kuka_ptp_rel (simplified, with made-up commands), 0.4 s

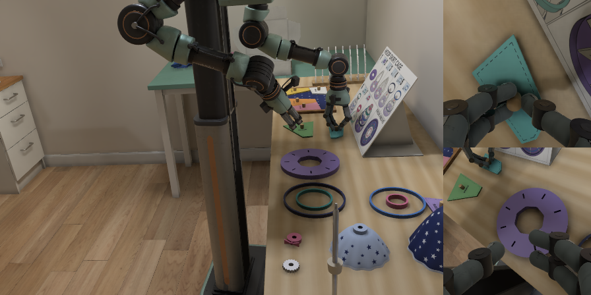R joints -63 9 131 48 -55 37, 141 -120 983, 25 59 -76, 66 -68 -31, 23, tips 0 -21 146, 12 19 147, -12 19 147. L joints -20 -1 93 -2 -73 151, 279 230 811, 0 0 -100, 88 -48 0, 5, tips 0 12 146, 12 -9 147, -12 -11 147. Torso joints 931. Base. Camera 271 -1307 1469, -25 87 -43, 97 23 -10

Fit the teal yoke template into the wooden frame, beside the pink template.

R: PTP_REL {A1 0.04, A2 -0.24, A3 0.04, A4 -0.18, A5 -0.17, A6 -0.04}
R: GRIP(23.3)
L: PTP_REL {A1 -4.54, A2 12.22, A3 11.17, A4 11.35, A5 -6.41, A6 2.89}
L: GRIP(0.0)
